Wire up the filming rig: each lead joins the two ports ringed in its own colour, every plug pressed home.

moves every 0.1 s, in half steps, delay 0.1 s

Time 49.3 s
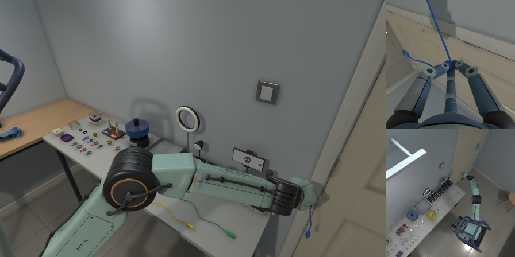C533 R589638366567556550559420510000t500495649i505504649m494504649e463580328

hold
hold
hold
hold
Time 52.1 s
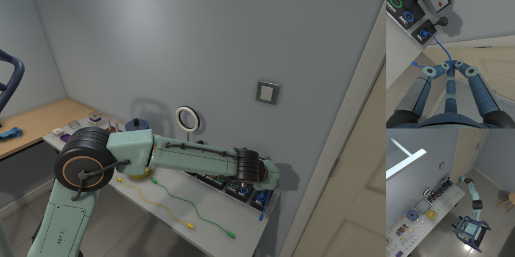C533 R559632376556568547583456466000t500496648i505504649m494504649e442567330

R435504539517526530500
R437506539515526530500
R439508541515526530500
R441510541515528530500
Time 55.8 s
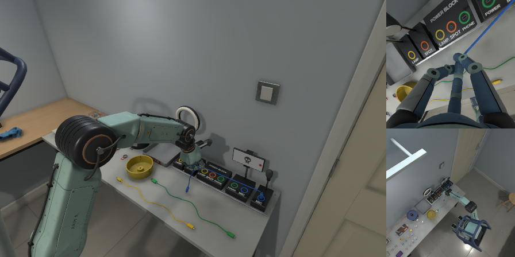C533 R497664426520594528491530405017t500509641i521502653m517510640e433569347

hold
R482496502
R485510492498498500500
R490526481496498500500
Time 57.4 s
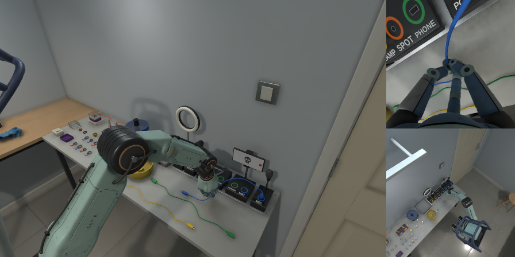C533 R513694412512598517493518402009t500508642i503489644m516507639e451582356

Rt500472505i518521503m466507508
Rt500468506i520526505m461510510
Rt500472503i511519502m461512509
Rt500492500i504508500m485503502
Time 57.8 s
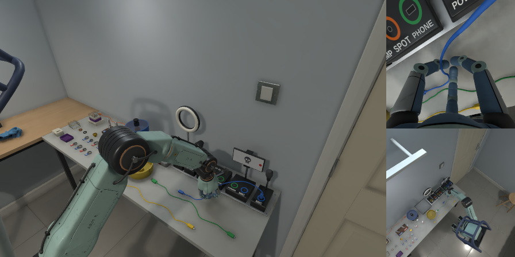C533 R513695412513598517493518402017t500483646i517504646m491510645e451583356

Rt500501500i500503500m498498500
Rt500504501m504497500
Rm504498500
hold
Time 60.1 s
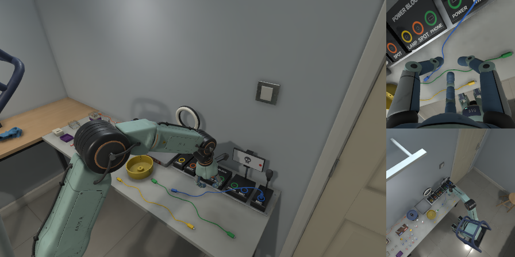C533 R511671409513598517493518402032t500476647i521512646m479512647e442573348

hold
hold
R487500505500494502500t500501500m501499500
R475502509499488506500t500505498i495497498m506497497
R470506513498476514500t500501500i498499500m501499500
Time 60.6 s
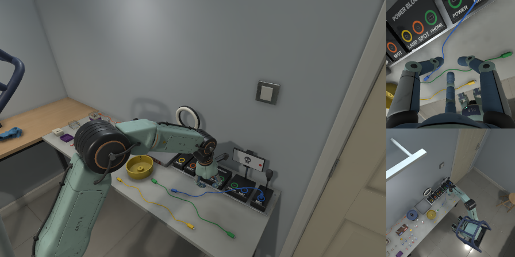C533 R509671409511598517496518402031t500476646i521512646m480512647e442573348

R473510511498462520500t500504499i495497499m505497498
R477512509501454522500t500498501i502501501m498501501
R477510509505450525500t500499501i501501501
R477510509511450527500i502501501
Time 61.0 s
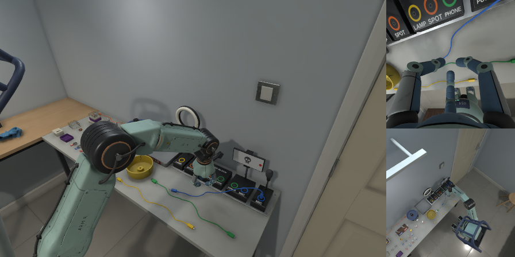C533 R504673411495598517517518403024t500479646i518510645m483509645e445576350

R479512510515450528500
R481514508519450526500
R481514508525450527500
R481514508529454528500
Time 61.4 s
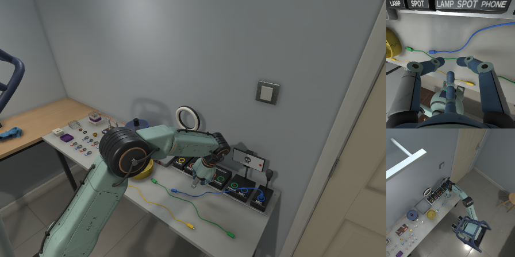C533 R498675414469593520547534418028t500478647i519511646m481511646e453583353

R481516506531456528500
R481518506535458526500
R483518506537462524500
R483520506536466522500
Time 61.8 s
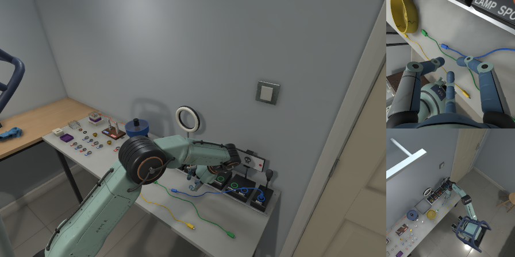C533 R493678415443578526560561448029t500478647i520511646m481511646e462592356

R483522506530472520500
R485526506520482514500
R489526505511492507500
R492516503
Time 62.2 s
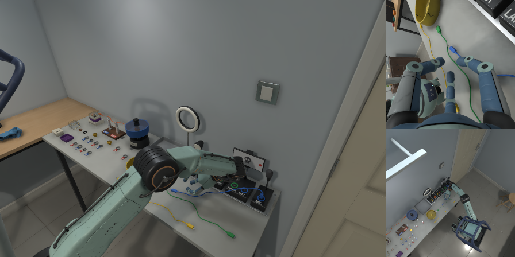C533 R489682417428563528558578476029t500478647i520511646m481511646e469602358

hold
R500500500
hold
R498500500
R483504506
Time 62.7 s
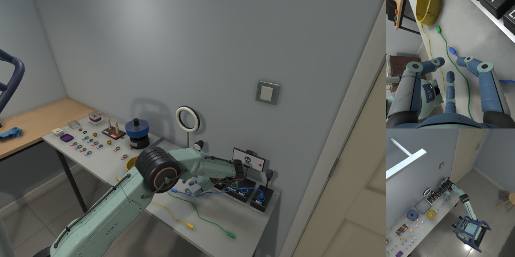C533 R488684417427562528558579478029t500478647i520511646m481511646e470603359

R464508514
R449516520
R443524524
R451538521
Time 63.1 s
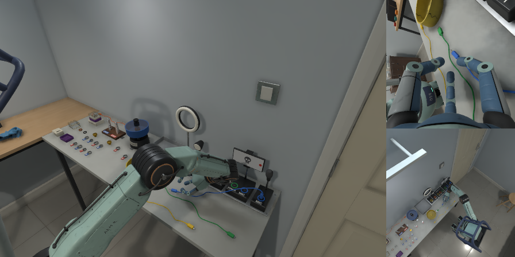C533 R481686420427562528558579478029t500478647i520511646m481511646e467601360

R466548514
R481548508500498502500
R494536503
R500520500
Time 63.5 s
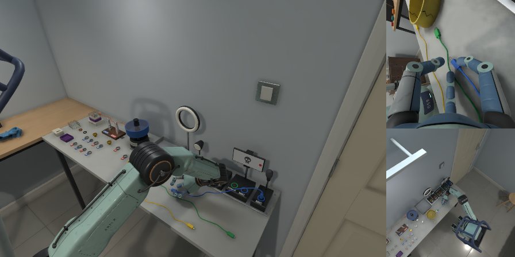C533 R473695423426561528557579478029t500478647i520511646m481511646e465603364

hold
R498502500
Rm499502501
Ri500502501
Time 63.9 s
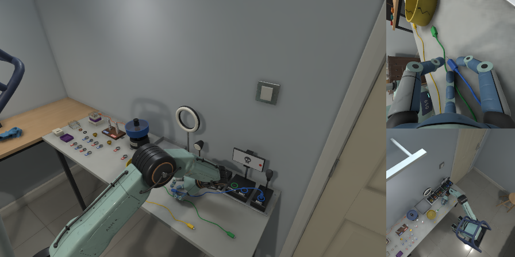C533 R473698423426561528557579478028t500478647i520510646m481510646e466604365

R500506500m499503502
R500508500i500503501m499503501
R498508500
Ri500505501m499505501
Rm499506502
Ri500506501
Ri500507501m499507502
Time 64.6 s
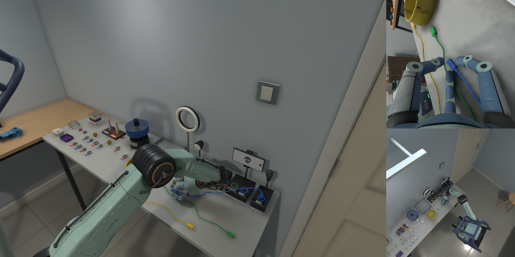C533 R473698423426561528558579478027t500478647i520509646m481508646e466604365

R498510502m499508501
R498512502t500506500i495502501m504502501
R498516502i495501501m505501501
R498516502t500506500i495501501m505501501
R498516502t500506500i495501501m506502501
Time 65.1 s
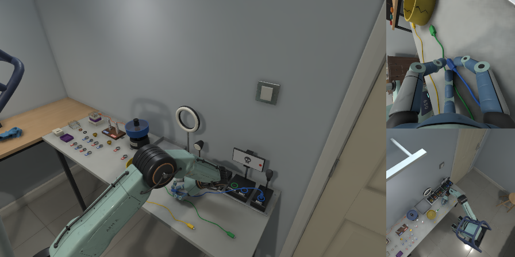C533 R474699423426561528557579478017t500483647i516504646m483504646e466605365

Rt500506500i495502501m507502501
R496512504t500506500i494503501
Rt500506500i494503501m508503500
Rt500504498i494503499m508503498
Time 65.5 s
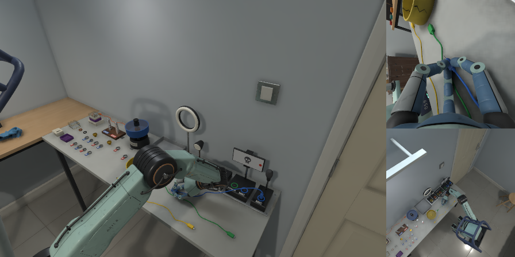C533 R474699423426561528557579478009t500489648i512501646m486500647e467606365

Rt500512494i486498494m517498493
Rt500518490i479494488m524494487
Rt500519489i477493486m525493485
R498508502t500518490
R498506502i478493487
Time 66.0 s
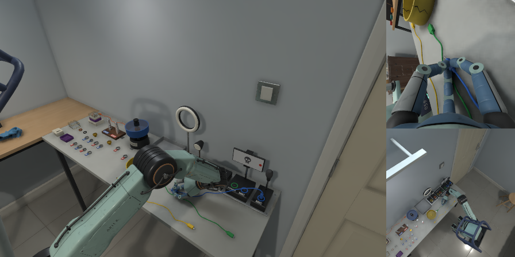C533 R473699423426561528557579478005t500491647i511501646m488499646e467606365

R498504502
R500502502
R500498500
R500492500
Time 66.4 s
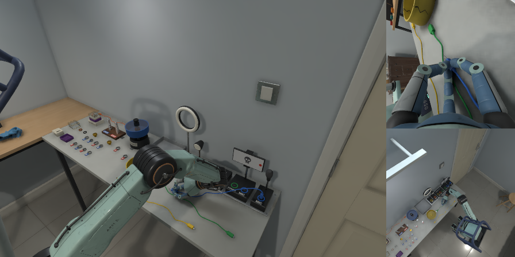C533 R473699423426561528557579478004t500493646i511501646m488500647e467605365

R500482500
R500472500
R500466500
R500466500
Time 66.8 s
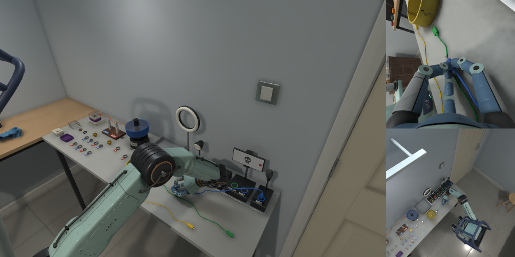C533 R473695423426561528557579478003t500495645i511502647m488502647e465603364

R500478500
hold
hold
hold
R502480498
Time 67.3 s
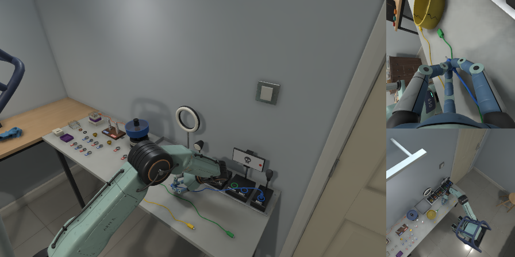C533 R473691423426561528557579478003t500495645i511502647m488502647e464600363

R507458495502500498500
R528446483508500487500
R554444470515500476500
R571454458522498462500
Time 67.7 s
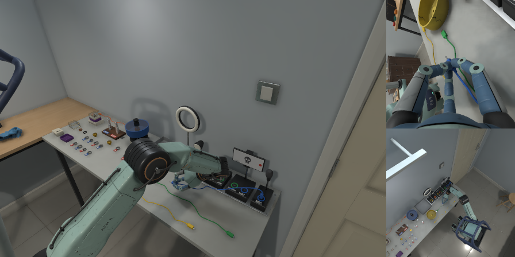C533 R478682421430565530563576481003t500495645i511502647m488502647e462593358

R582466453528494453500
R578478455526488449500
R573484458520484446500
R569486462516482446500
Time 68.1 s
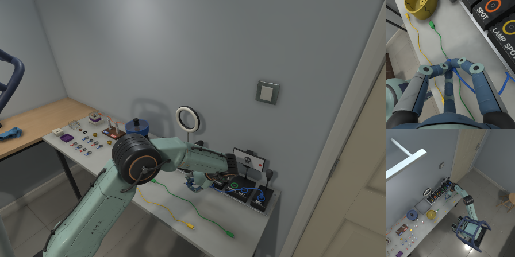C533 R493676412450577540583556497003t500495645i511502647m488502647e459585350

R565486463514478445500
R565486463510476445500
R564488465506474446500
R564486471504472446500
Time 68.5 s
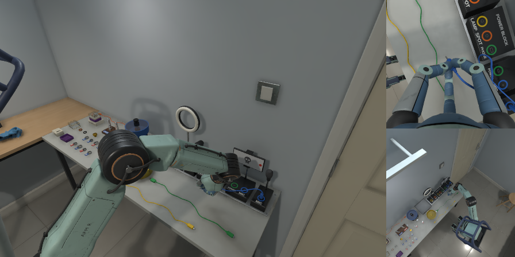C533 R509673404478587544597517516003t500495645i511502647m488502647e453578344

R565486477502470446500
R568486488498470447500
R569488498496470449500
R569486512496468449500
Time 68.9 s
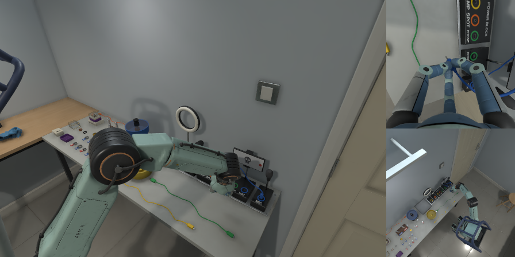C533 R526670399506590543588475540003t500495645i511502647m488502647e451575341

R571488526494466451500
R572494542494466451500
R574504553493466453500
R564522554494474467500
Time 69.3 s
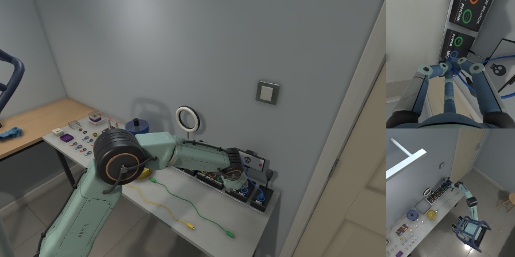C533 R540668404525587543564452559003t500495645i511502647m488502647e453577343

R551540548494484479500
R532542534
R516534522500498496500
R505520509
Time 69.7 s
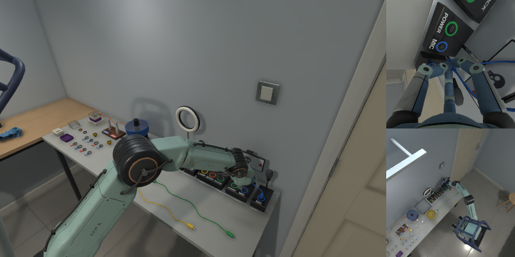C533 R552676414534583544546445569003t500495645i511502647m488502647e462587350

R502506502502500500500
hold
R500500500
hold
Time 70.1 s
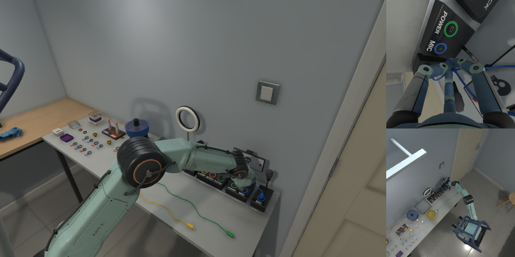C533 R553677415534583544546444569003t500495645i511502647m488502647e462588350

R498502500
R496512498
R492520497
R492524497498502500500
R494522497
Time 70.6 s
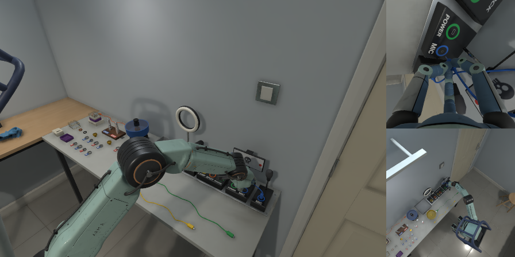C533 R552679415534583545546444569003t500495645i511502647m488502647e462588350

R498516500500500498500
R500512500
R500510500
R500510500
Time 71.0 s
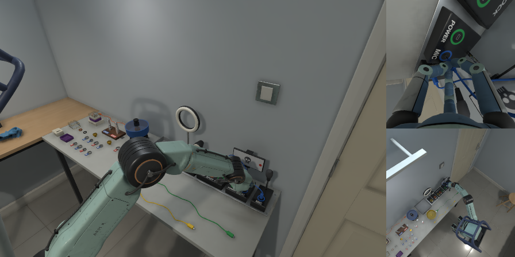C533 R551683415535583544546444569003t500495645i511502647m488502647e462589351

R500512500
R502514502498500502500
R502512504493500507500t500511493
R502510504487500511500
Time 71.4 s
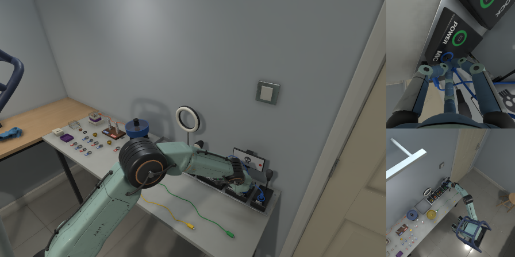C533 R551685414535583544546444569002t500496645i511503647m488502647e463589351

R502508504480500514500
R502508504476500517500
R502510504474500519500
R502510504474500519500
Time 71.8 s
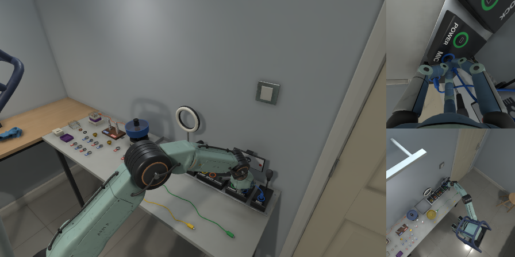C533 R552685415527591533550458575002t500497644i511503647m488502647e466594354

R504510502476500517500
R502510502480500514500
hold
R500512500496500504500
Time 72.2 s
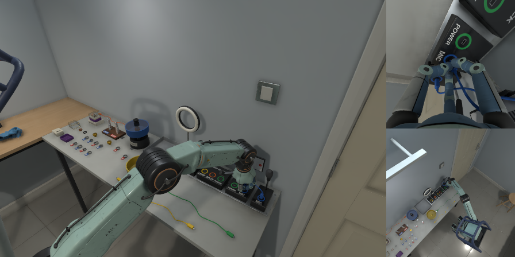C533 R552685415516597517554477581001t500497644i511503647m488502647e471604359

hold
hold
R500512498
R500512496
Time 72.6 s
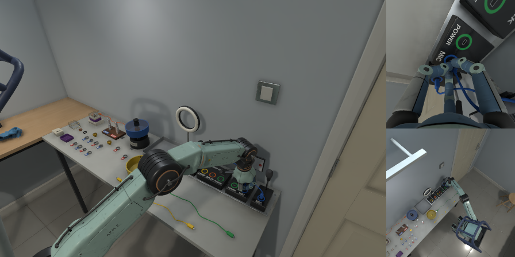C533 R552685415515598516554479581001t500497644i511503647m488502647e471605359

R500516496
R500520498
R500522498
R502522500
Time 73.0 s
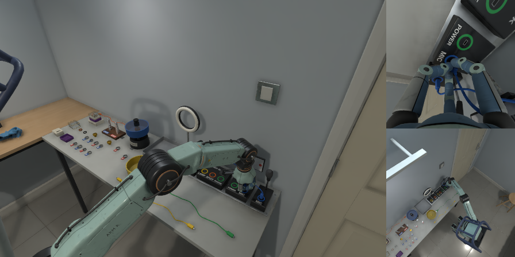C533 R552686415515598516554478581001t500497643i511502647m488502647e471605359

R504516502t500509495m522493487
R502510502
Rt500498504i495502501m505502501
hold
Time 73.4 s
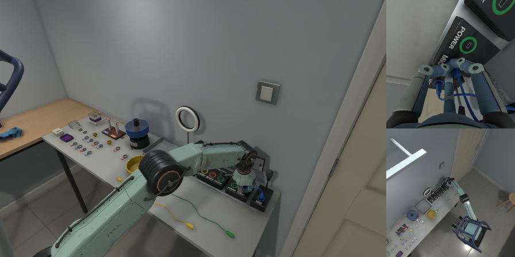C533 R552689414514598515554479581000t500498643i510501646m490500646e472606359

R504498502t500494502i496502501m507501500
R504494502t500491501i503506500m499504499
R504492502t500483500i510510499m492509498
R502492502i511511499
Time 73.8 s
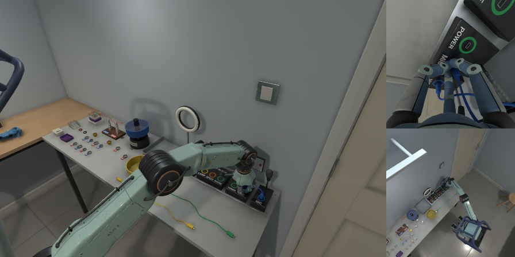C533 R552688414514598515555480581002t500493646i509501647m489500648e472606359

R502492500i511510499m492509500
R500492500502500498500i504503500m495508500
R500490500511500491500i500500501m499504500
R498488500522500484500m501501500
